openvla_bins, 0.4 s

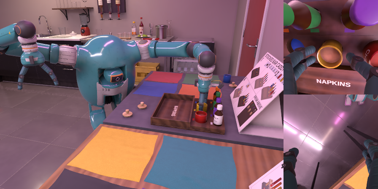R -463 -47 908, 3 92 38, 93 -16 33, 126, tips 0 -75 146, 12 74 147, -12 74 147. L 290 52 976, 6 86 51, -36 50 -79, 61, tips 0 40 145, 12 -38 146, -12 -38 147. Base. Camera 485, -2 -92 -38

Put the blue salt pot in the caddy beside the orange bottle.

128 128 128 128 128 128 255 128 128 128 128 128 128 128 128 128 133 89 135 126 126 127 145 128 129 128 128 126 128 128 127 128 128 128 128
